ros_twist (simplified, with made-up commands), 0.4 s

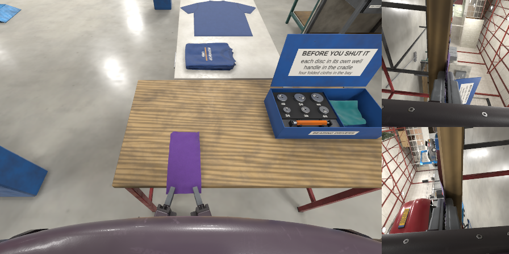R 307 -20 1, 96 28 -4, -5 0 -100, 2. L 307 76 1, 96 -28 -4, 4 0 100, 2. Base. Head 0 56. Camera 121 0 748, 56 0 -83, 0 -100 0

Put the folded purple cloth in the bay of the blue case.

right_twist: {linear: {x: 0.003, y: -0.002, z: 0.043}, angular: {x: 0.01, y: 0.10, z: -0.01}}
right_gripper: {position: 0.000}
left_twist: {linear: {x: 0.005, y: 0.000, z: 0.042}, angular: {x: -0.01, y: 0.11, z: 0.01}}
left_gripper: {position: 0.000}
cmd_vel: {linear: {x: 0.000, y: 0.000}, angular: {z: 0.000}}
head: {pan: 0.00, tilt: 0.00}
